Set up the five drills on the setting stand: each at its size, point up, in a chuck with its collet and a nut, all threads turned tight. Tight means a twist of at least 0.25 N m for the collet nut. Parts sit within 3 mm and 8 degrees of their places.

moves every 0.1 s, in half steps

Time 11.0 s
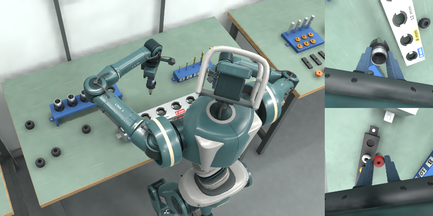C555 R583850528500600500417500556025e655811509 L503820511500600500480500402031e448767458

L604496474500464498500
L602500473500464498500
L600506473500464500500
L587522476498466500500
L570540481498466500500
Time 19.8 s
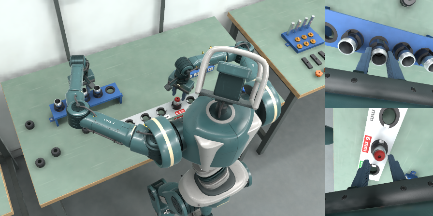C555 R535835504500600500417500556039e603790533 L422842510500600500413500451032e434778437

R572488526 L502426500500472500500
R585512531 L502416502500468500500
R591532532 L510414500500468500500
R592538531 L528414496500468500500
R592540531 L549420492500468500500
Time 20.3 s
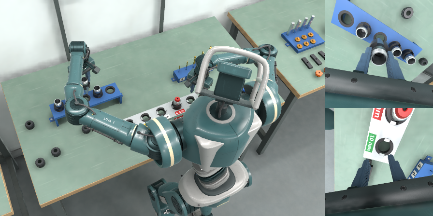C555 R558840513499600500417499556039e628790531 L426820510500600500430500428032e434770435

R590540530 L568428488500468500500
R589540532 L584452484500468500500
R589540532 L598482483500468500500
R589542532 L606506483500466500500
R589544532 L611514481500466500500e502494502
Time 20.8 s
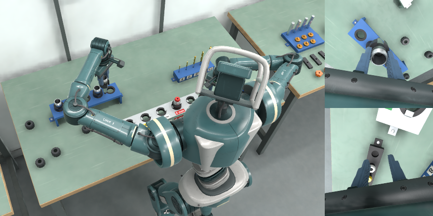C555 R581852521499600500417499556039e655789518 L450814505499600500455500411032e433765433

R580542528 L611514480500468498500e504492509
R565538523 L611514480500468498500e508492518
R542526515 L609516481500468498500
R519512506 L608514483498468500500
L610512483498468500500
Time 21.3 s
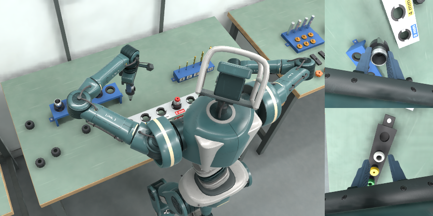C555 R593859526499600500417499556039e665786509 L480818500499600500483500401032e436764438

R500500500 L609512481500466498500
L609510479500466498500
L609506479500468500500
L602514484500468500500
L587530486500466498500e538502551
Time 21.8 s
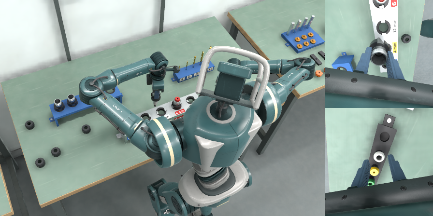C555 R594859526500600500417500556039e665787509 L508822496499600500513500401032e445763453

L558556488500466498500e530514539
L526578495500468500500e517532526
L504584499500468500500e505542513
L498576500500468500500e504540509
L500552498500474500500e501528504
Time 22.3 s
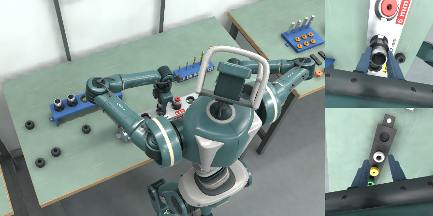C555 R593859526500600500417500556039e665786509 L513843495499600500542500409032e449771460

L500522498e502512502
Le500500500
hold
hold
R500512500500498500500 L500508500
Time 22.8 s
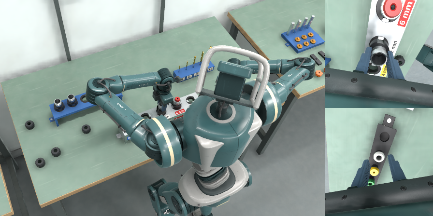C555 R593859526500600500417500556039e665786509 L513844495499600500545500411032e449772460

R500524500 L500516498500500498500
R500526500 L500512502
R500522500500500500477 L497502505
R500514500 L499502504
R500508500 L500506500
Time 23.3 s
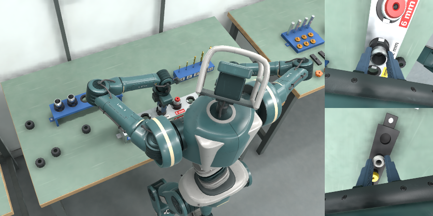C555 R593864526500600500417500555025e664788510 L513847495500600500545499411032e449774460

L500504498
hold
hold
L500502500500500500510
L500502500500500500508
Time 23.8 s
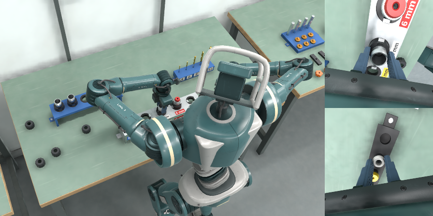C555 R593864526500600500417500555025e664788510 L513848495500600501545500411040e449774460

hold
hold
R500502500 L500498500500498500506
R500496500 L500488500500486500500
R500486500 L500474500500474500500
R498472500 L500460500500470500500
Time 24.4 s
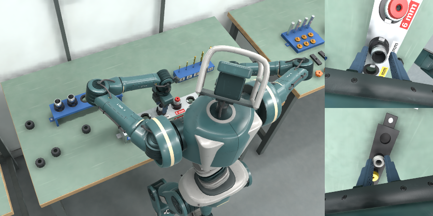C555 R593863526500600500417500555025e664788510 L513845495500600500553500415046e449773460

R494462499 L494452499500470500512
R474456490 L468456495500468500500
R447454478 L439470489500468500500
R424456471 L413492485498468500500
R413460466e426512557 L404514481498468500500e452502422
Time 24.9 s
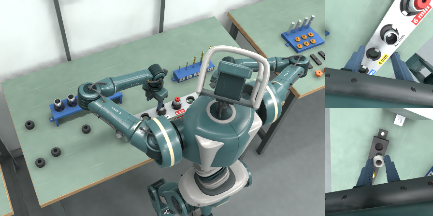C555 R583852522500600500417500555025e658789515 L502836492500600501576500434058e441769449

R411458466 L402526480500468502500
R413454466 L400530480500470502500
R415454467 L400532480500470500500
R415454467 L402532482500468500500
R415454467 L402530482500468502500
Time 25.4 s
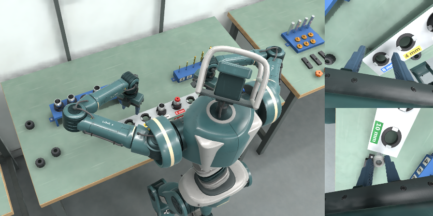C555 R560840513500600500416500555025e634790529 L475844487501600500591500459058e431773428

R415454467 L402530480500468502500
R415454467e395478522 L402532480500470500500e486506442
R413458466500502500500 L400532482500470500500
R409474466 L400528482500468500500
R405492465 L402530480500468502500
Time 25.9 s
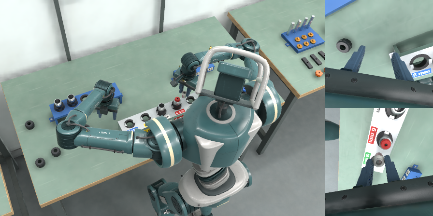C555 R537829503501600500417500556025e605786534 L448852482501600500599499488058e428776413

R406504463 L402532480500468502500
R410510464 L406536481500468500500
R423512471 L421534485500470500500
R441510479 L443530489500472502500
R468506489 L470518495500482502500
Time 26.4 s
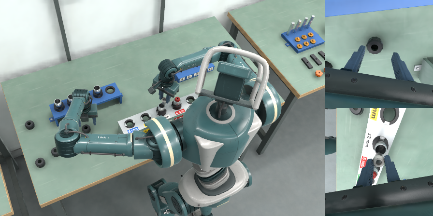C555 R515831495501600500417501556025e581786529 L426861478500600500599500516058e428779408

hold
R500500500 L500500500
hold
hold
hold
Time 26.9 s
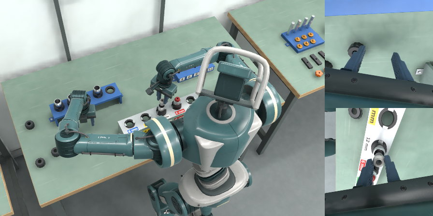C555 R514831494500600500417500556025e580787528 L425862477500600500598500519058e428780408

R502506502 L492514492
R502512502 L485528486
R500516500 L488534487500498500500e500500500
R500518500 L495530495e501504506
R500528500 L500524500e501504506
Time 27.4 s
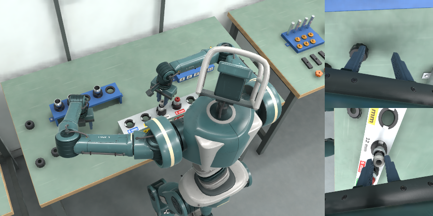C555 R514834494500600500417500556025e581788528 L423867475499600500598501520057e428780408

R498538502 L500528500500502498474
R496532501 L500532500
R498518502500498498500
L510532500
hold
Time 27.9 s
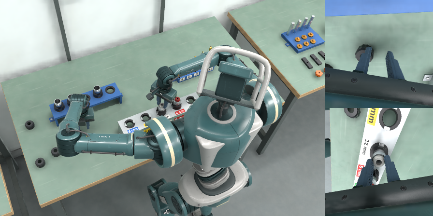C555 R514840494500600500416500555025e581791528 L422867476497600500598503519032e428780409

hold
hold
hold
L506534493499500494526
hold
hold
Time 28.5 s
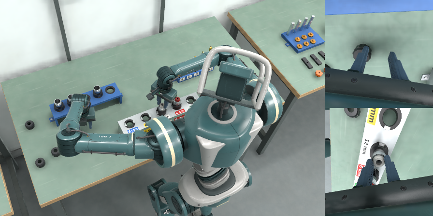C555 R514840494500600500416499555025e581791528 L423867477497600501598503519049e428780409

hold
L500532490
hold
L500526490
L500512490
L500496490
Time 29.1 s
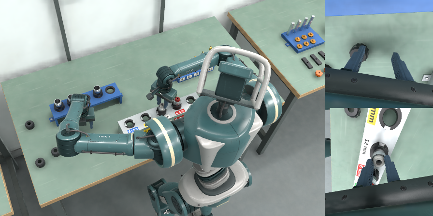C555 R514840494500600500416500555025e581791528 L422867476497600500598503519058e428780409

L501476494
L502468500
L500480500
hold
hold
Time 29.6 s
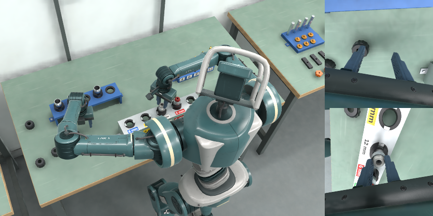C555 R514840494501600500416500555025e581791528 L422862475500600500598500519058e428779406

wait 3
L502502502
hold
L500502502
hold
hold
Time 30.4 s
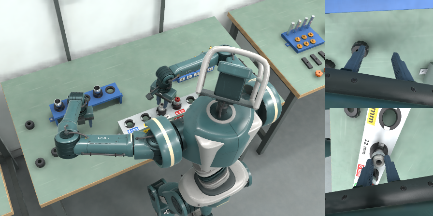C555 R514840494501600500416500555025e581791528 L423862476500600500598500519058e428779406

R500506500500502500510
R500506500500502500508
R500502500500500500500
hold
R500496500500500500506 L497498497500498500500
